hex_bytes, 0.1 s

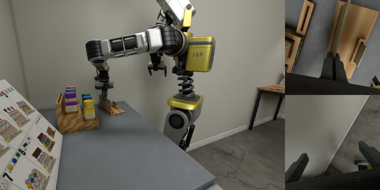R 128 91 1038, 24 76 60, 93 0 -36, 110. L -251 258 864, 0 100 0, 78 0 63, 3. Base. Camera 344, 1 25 97, 100 -4 0

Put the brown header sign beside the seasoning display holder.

8008008008008008000007EB7AB70880F7FB80FFF8800800800
